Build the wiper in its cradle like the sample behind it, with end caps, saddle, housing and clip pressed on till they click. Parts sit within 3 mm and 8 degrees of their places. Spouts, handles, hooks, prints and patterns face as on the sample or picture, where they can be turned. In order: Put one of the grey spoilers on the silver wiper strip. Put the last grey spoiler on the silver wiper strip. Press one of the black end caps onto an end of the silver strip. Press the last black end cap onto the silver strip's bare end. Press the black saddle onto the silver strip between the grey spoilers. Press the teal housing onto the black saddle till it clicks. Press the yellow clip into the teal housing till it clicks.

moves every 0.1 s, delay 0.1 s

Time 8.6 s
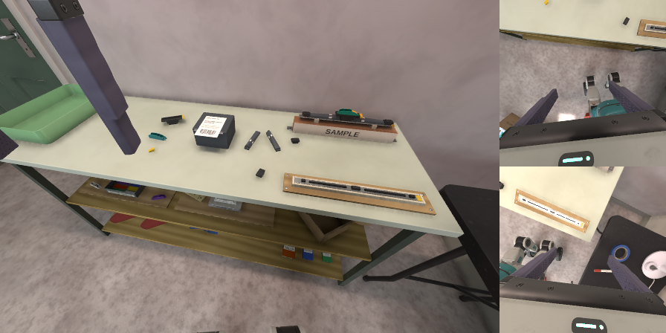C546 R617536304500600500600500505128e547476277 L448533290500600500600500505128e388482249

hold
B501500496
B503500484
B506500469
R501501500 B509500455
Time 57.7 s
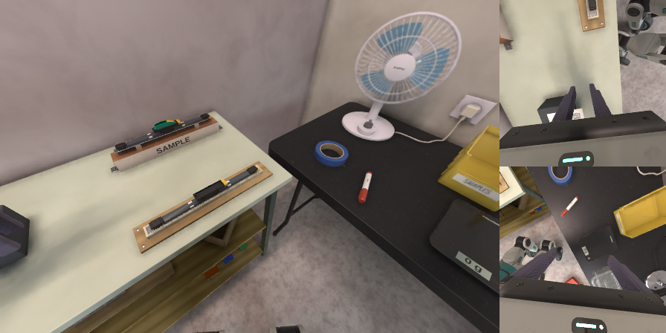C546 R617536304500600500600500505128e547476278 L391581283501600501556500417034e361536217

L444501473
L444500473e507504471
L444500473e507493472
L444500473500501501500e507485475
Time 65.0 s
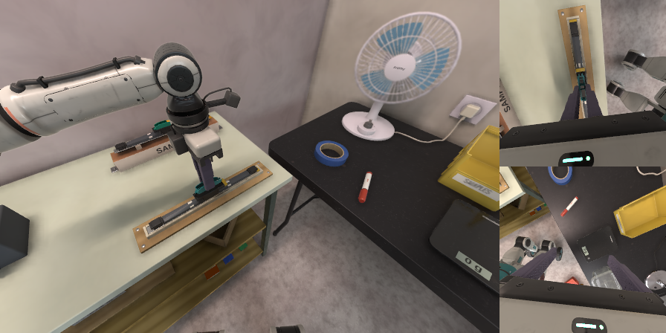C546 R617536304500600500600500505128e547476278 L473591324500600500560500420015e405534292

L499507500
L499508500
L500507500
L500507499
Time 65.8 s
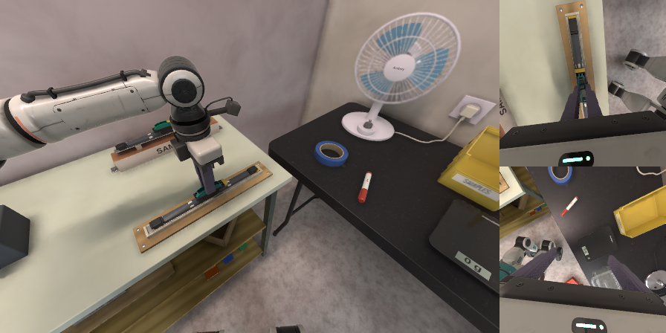C546 R617536304500600500600500505128e547476278 L472595324500600500560501420015e405536292

hold
hold
L499508499
L500503500499500500514
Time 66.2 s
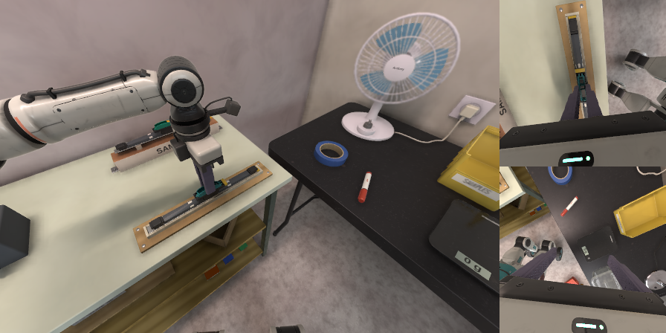C546 R617536304500600500600500505128e547476278 L472595324500600500560500420015e405536292

L500502500
hold
hold
hold
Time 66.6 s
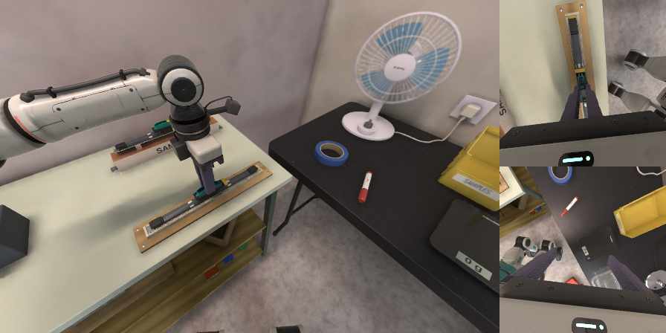C546 R617536304500600500600500505128e547476278 L472595324500600500560500420023e405536292

L500500500
L500498500
L500491500
L498484499500499500500
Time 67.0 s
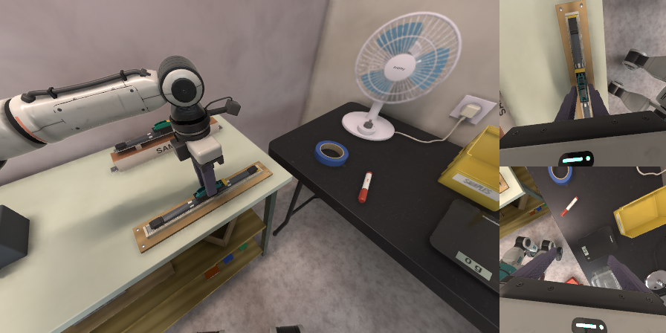C546 R617536304500600500600500505128e547476278 L472595324500600500560500420029e405536292

L492477494500491500500
L482473489500483500500e482484490
L467481480500474500500
L455492471500468500500
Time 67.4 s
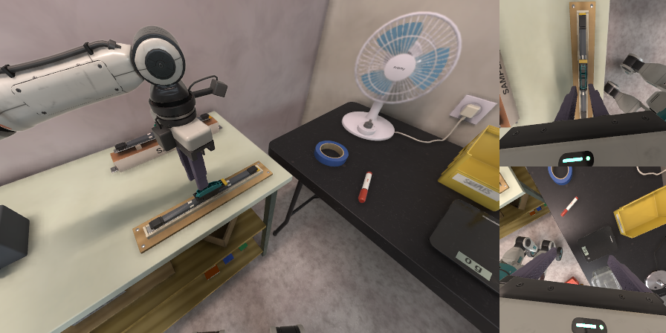C546 R617536304500600500600500505128e547476278 L466585320500600500574500432029e401531290

L450498468500466500500
L449500467499465500500
L449501467499465500500
L449501467499465500500
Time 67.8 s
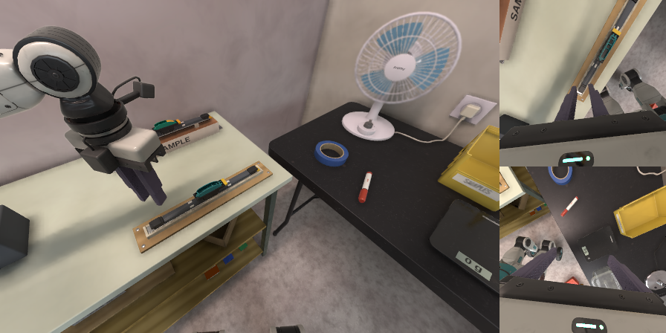C546 R617536304500600500600500505128e547476278 L444584306500600501598500479029e381531274

L448501468499465500500
L448501468499465500500
L449500467499465500500
L449500467499465501500
